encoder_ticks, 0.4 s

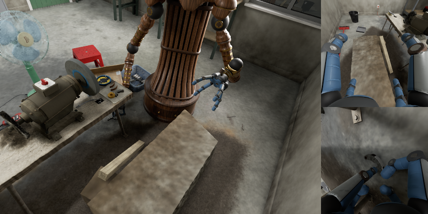R joints -57 -33 37 66 -22 -24 -55, 362 -525 47, 45 -29 -85, -13 92 -38, 15, tips 0 0 179, 34 0 132, 0 34 132, -34 0 132. L joints 80 31 -74 135 56 -76 130, 643 196 759, 66 -56 -50, -13 -74 66, 195, tips 0 110 179, 110 0 179, 0 -110 179, -110 0 179. Torso joints 30. Base. Camera 1505 -18 1474, -70 -3 -72, -16 98 11
1395,1669,2464,2803,1797,1779,1420,15,0,0,179,34,0,132,0,34,132,-34,0,132,2955,2400,1203,3585,2690,1187,3524,195,0,110,179,110,0,179,0,-110,179,-110,0,179,30,0,0,2048

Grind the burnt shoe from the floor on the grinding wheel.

1337,1717,2543,2704,1780,1826,1415,15,0,0,179,34,0,132,0,34,132,-34,0,132,2956,2399,1202,3585,2690,1187,3523,195,0,110,179,110,0,179,0,-110,179,-110,0,179,30,0,0,2048
